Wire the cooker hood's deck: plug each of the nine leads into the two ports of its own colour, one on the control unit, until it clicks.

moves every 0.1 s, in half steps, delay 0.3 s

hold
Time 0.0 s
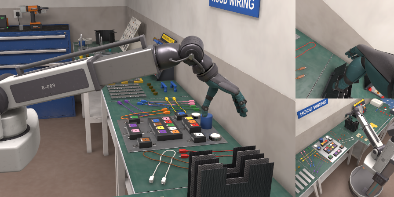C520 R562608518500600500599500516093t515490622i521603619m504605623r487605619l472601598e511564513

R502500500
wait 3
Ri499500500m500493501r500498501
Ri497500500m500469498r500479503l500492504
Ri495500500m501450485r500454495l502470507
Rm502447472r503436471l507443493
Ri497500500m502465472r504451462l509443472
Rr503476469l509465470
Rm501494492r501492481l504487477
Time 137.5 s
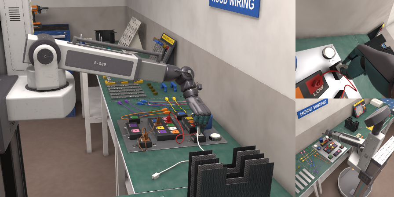C520 R557660604492600496564502423000t513536622i516559622m507533571r493529564l483530557e517603617

Rm500501504r499500502
R502502498t502508497i501493498r500500502l501501503
R502504498t503512496i502489497m500501500r500500499l501500501
R504508498t503512496i502488497m500499497r500500496l501500498
R504510498t503515495i502486496m500499496
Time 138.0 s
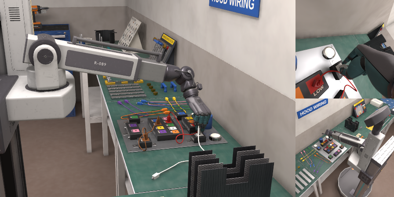C520 R557660604492600496564502423000t513535622i516559622m507533576r492529568l483531561e517603617

R504512500t503517494i502484495m500499496r500500496l501500498
R502512500t504520492i503482494r500500497l500500499
R500512500t505523490i504480492m500500498l500500499
Rt505525489i504478491
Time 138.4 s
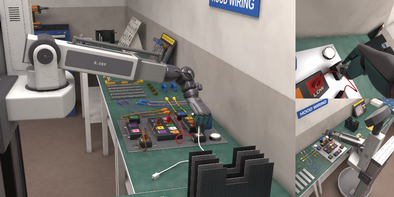C520 R557661604492600496564502423000t513536622i516558621m507533573r492529566l483531559e517603617

R500510498t505526488i504476490
Rr499500498l501500500
Ri504476490
hold
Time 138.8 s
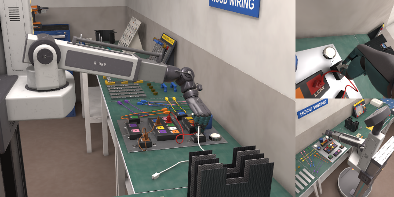C520 R557661604492600496564502423000t513536622i516558621m507533571r492529564l482531557e517604617

R500508498t507529486i504472487r500500499
R500510496t508530485i505471487
R500512496
R502514498
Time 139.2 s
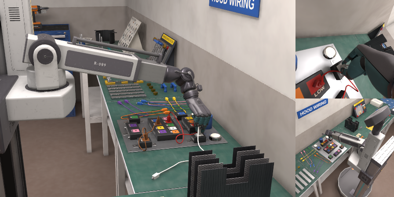C520 R557661604492600496564502423000t511537622i517557621m507533570r492529564l482531557e517604617

Rt508532484i505471486
R500514500
R498514500
R498514498
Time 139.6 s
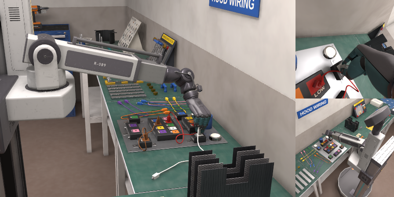C520 R557662604492600496564502423000t511536622i517557621m507533570r492529564l482531557e517605617

R498514496
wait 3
R500510498t507528487i504474488m500500501r499500500l500500501
R502506498t505513494i501488496m500501507r499500503l501500506
R502504498t504496499i498506501m499502512r499501511l500501510
R502500498t504490500i498512501m499502509r500501508l500501508
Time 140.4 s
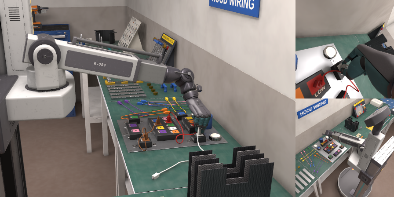C520 R557662604492600496564502423000t511537622i517557621m507533570r492529564l482531557e517605617

R500498498t504490501i498513502m499504511
R502498498t503492501m500504511r500501503l500501502
R502492498t501497500i500502500l500501502
R502484498m500503507r500501503l500501502
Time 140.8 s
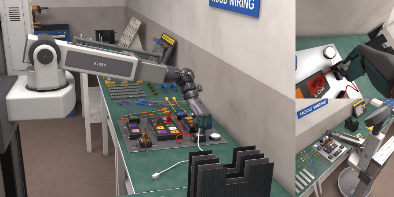C520 R557662604492600496564502423005t514530621i515565622m506534580r492530573l482531565e517604617

R500474498t499501500r500501503l500501504
R500468498
R502466500m500499497
R502470500m500498496
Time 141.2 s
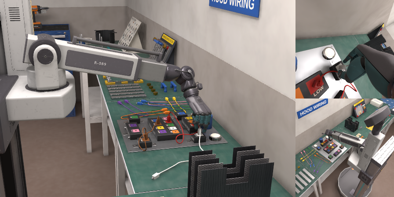C520 R557659604492600496564502423013t516525622i515569623m506538590r492531577l482532568e517603617

R502482498m500498497
Rm500499498
hold
hold
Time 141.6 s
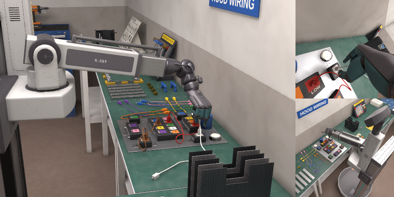C520 R557652604492600496564502423012t515526622i515569623m506537588r492532579l482533570e517596617

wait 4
R502490500
R502476500
R500454500
R500436498
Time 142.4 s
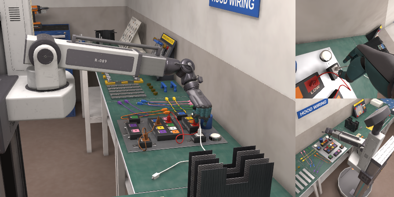C520 R557651604492600496564502423012t515526622i515569623m506537587r492532579l482533570e517595617

R500428498
R502432498
R502458500
hold
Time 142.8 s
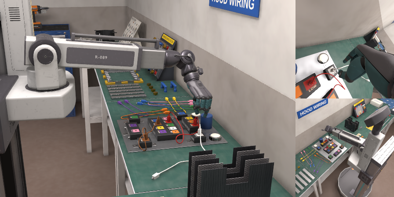C520 R557641604492600496564502423012t515526622i515569623m506537587r492532579l482533570e516588617

R502500498
hold
hold
hold
B496500500
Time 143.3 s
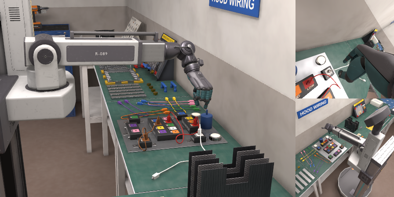C520 R557633604492600496564502423012t515526622i515569623m506537587r492532579l482533570e516581617

B485499500
B469498500
B456497500
B448496500
B447496500
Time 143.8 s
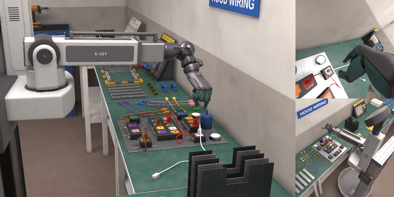C520 R554634603492600496564502423012t515526622i515569623m506537587r492532579l482533570e510581615

B452497500
B463498500
B478499501
hold
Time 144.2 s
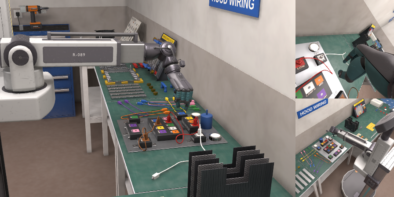C520 R531633598492600496564502423012t515526622i515569623m506537587r492532579l482533570e489581610

hold
hold
hold
R496498498
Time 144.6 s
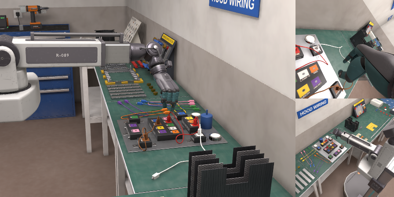C520 R524633596492600496564502423012t515526622i515569623m506537587r492532579l482533570e484581609

hold
hold
R502492488498494506500
R501484478497484514500
